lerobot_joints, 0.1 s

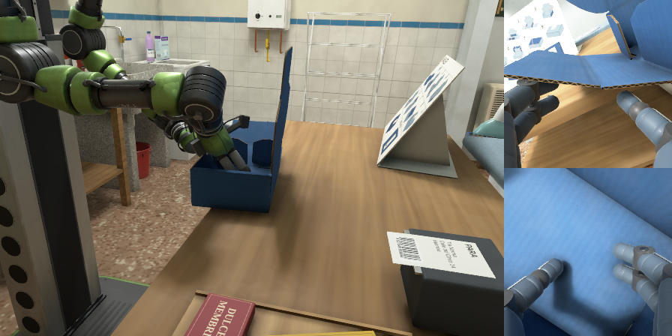R joints -4 3 90 43 -99 45, 506 -82 882, 35 26 -90, 69 -72 7, 50, tips 0 -34 145, 12 33 147, -12 33 146. L joints 0 -30 89 95 -35 -48, 418 150 886, 100 -5 -3, -6 -84 -54, 58, tips 0 38 146, 12 -36 147, -12 -37 147. Torso joints 740. Base. Camera 715 -779 1206, -23 90 -37, 97 25 3
{"right_j1.pos": -4.4, "right_j2.pos": 2.7, "right_j3.pos": 89.9, "right_j4.pos": 42.8, "right_j5.pos": -99.0, "right_j6.pos": 44.8, "right_grip.pos": 39, "right_thumb_x.pos": 0.0, "right_thumb_y.pos": -33.8, "right_thumb_z.pos": 145.5, "right_index_x.pos": 11.5, "right_index_y.pos": 33.0, "right_index_z.pos": 146.8, "right_middle_x.pos": -11.5, "right_middle_y.pos": 33.0, "right_middle_z.pos": 146.3, "left_j1.pos": -0.2, "left_j2.pos": -29.9, "left_j3.pos": 89.2, "left_j4.pos": 95.0, "left_j5.pos": -35.2, "left_j6.pos": -47.7, "left_grip.pos": 46, "left_thumb_x.pos": 0.0, "left_thumb_y.pos": 38.1, "left_thumb_z.pos": 145.8, "left_index_x.pos": 11.5, "left_index_y.pos": -36.4, "left_index_z.pos": 146.5, "left_middle_x.pos": -11.5, "left_middle_y.pos": -36.6, "left_middle_z.pos": 146.6, "t1.pos": 740.1, "forward.pos": 0.0, "left.pos": 0.0, "turn_left.pos": 0.0}

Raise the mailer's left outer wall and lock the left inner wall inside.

{"right_j1.pos": -4.6, "right_j2.pos": 2.8, "right_j3.pos": 88.0, "right_j4.pos": 42.3, "right_j5.pos": -97.8, "right_j6.pos": 44.0, "right_grip.pos": 44, "right_thumb_x.pos": 0.0, "right_thumb_y.pos": -38.2, "right_thumb_z.pos": 147.0, "right_index_x.pos": 11.5, "right_index_y.pos": 32.6, "right_index_z.pos": 147.1, "right_middle_x.pos": -11.5, "right_middle_y.pos": 34.3, "right_middle_z.pos": 148.1, "left_j1.pos": -0.3, "left_j2.pos": -29.9, "left_j3.pos": 89.4, "left_j4.pos": 94.7, "left_j5.pos": -35.1, "left_j6.pos": -47.4, "left_grip.pos": 46, "left_thumb_x.pos": 0.0, "left_thumb_y.pos": 38.4, "left_thumb_z.pos": 145.8, "left_index_x.pos": 11.5, "left_index_y.pos": -37.1, "left_index_z.pos": 146.6, "left_middle_x.pos": -11.5, "left_middle_y.pos": -36.9, "left_middle_z.pos": 146.7, "t1.pos": 739.2, "forward.pos": 0.0, "left.pos": -0.1, "turn_left.pos": 0.0}
